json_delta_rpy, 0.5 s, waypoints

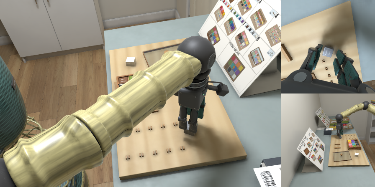R 730 -429 80, -1 0 -100, -71 -71 0, 46. Camera 499 -866 691, 15 69 -71, 95 -30 -10

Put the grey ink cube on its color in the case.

{"arm": {"position": {"x": -0.4, "y": 0.7, "z": -21.6}, "rotation": {"roll": -0.2, "pitch": -0.5, "yaw": 0.0}}}
